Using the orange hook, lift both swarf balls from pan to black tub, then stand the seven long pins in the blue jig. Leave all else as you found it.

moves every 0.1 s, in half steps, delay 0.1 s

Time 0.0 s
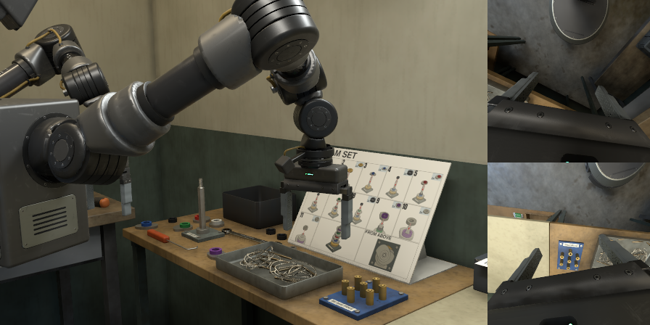C510 R534580509500600500417500555110e513487455 L421581567500600500417500555110e387487613

hold
B504500495
B514500482
B527499464
R506504502 L506502504 B539498448
R508506502 B547497439
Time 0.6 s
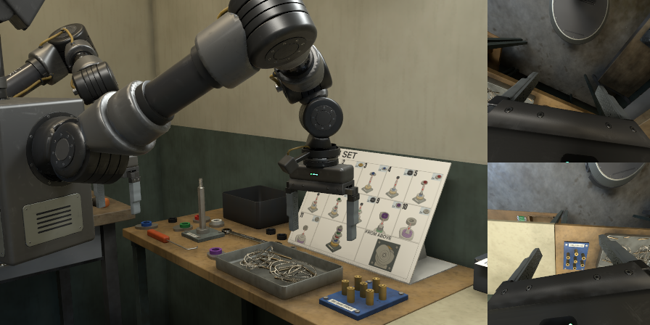C510 R537579503501600500421500561110e514487452 L429581570500600500421500561110e396487617

B551497433
B550497435
B545498441
B537498452
B525499467
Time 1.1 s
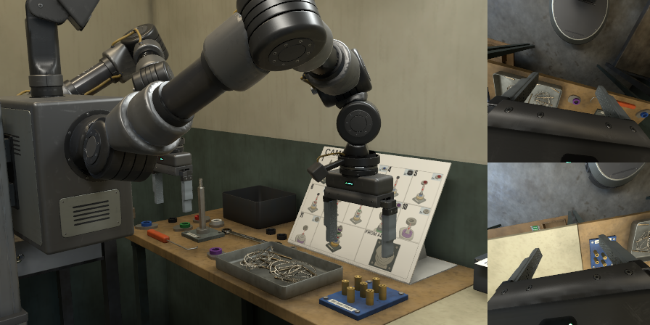C510 R550580485500600500437500577110e514487440 L460581575500600500437500578110e437487627

B512500484
R496496502
hold
L494498500
hold
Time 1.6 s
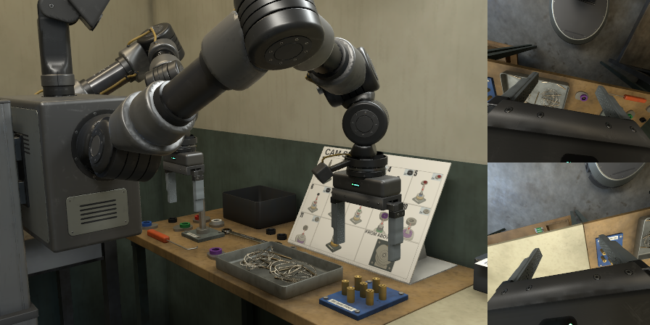C510 R551579482500600500440500580110e514487438 L465581574500600500440500580110e448487629

hold
hold
hold
R496498500
hold
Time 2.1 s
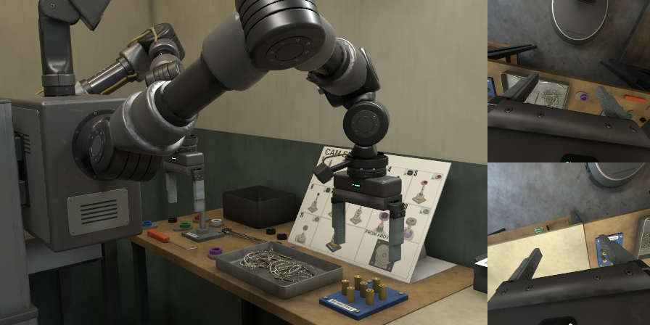C510 R551580482500600500440500580110e514487438 L465581574500600500440500580110e448487629

hold
R500484508504492498500 L503502510500488500460
R501466518510482497500 L503502520498474498460
R500442530516470495500 L502504540496450498460
R498428540520464493500 L503508556494428498460
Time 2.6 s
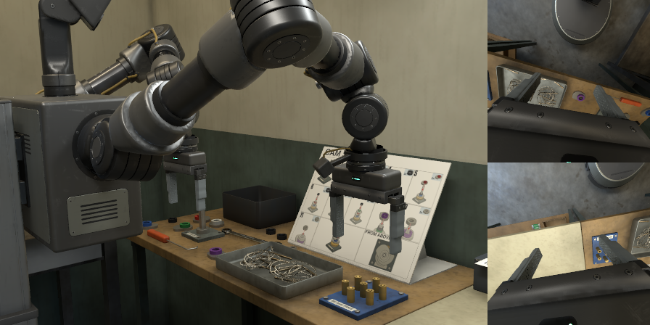C510 R551576484501600504434498575110e512486437 L466582577501600499432501573095e447487631

R499418546522458493500 L508510570494412498460
R501418546524456493500 L508510574494406498460
R501418542524458493500 L506510574492406498464
R500418540524458493500 L504510572492406500500e456520569
R499418542522458493500 L500510572490406501500e452518565
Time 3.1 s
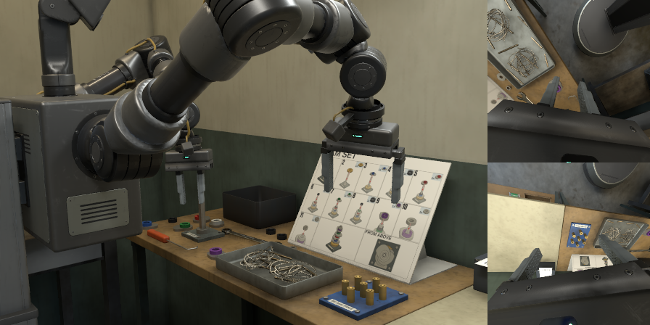C510 R552556494503597524412491547110e505483433 L468584594504600495400504506029e440493647

R499416544522458493500 L496510572490406503500
R499418544524458493500 L492512573490406503500
R499418544524456493500 L488512573488406505500
R499416542524456493500 L484510571488406505500
R497416542524458493500 L480512569488406505500e433522556
